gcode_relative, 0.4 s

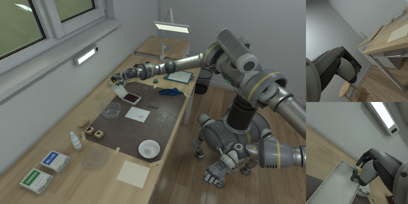R 818 -507 88, 20 -28 -94, 54 -77 34, 6, tips 15 26 91, 15 53 92, 5 36 62, -8 34 54, -19 34 49. L 643 366 96, 51 11 -85, -84 -14 -53, 0, tips 18 -37 67, 15 -40 104, 5 -36 62, -8 -33 56, -19 -32 50. Camera 987 614 874, -29 -69 -66, -92 39 0

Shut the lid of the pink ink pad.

T1 G91 G1 X-1.7 Y2.5 Z17.7 A3.1 B2.6 C0.1 S5.2
T1 M100 (ring) 0.0 -0.1 1.1
T1 M100 (little) 0.7 -1.2 1.3
